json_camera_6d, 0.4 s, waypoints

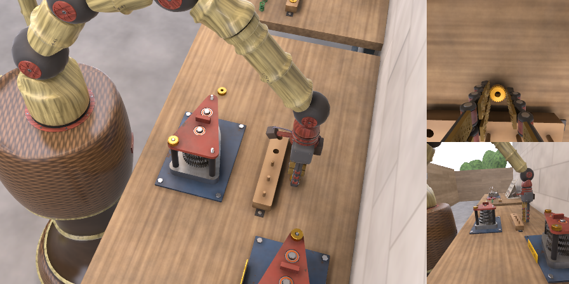R 222 90 1358, 1 59 81, -22 79 -58, 26. Camera 2018, 0 -59 -80
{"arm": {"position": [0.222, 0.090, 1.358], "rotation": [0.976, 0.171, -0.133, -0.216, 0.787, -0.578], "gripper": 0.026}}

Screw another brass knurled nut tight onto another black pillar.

{"arm": {"position": [0.186, 0.029, 1.276], "rotation": [0.963, -0.219, 0.159, 0.271, 0.777, -0.568], "gripper": 0.018}}
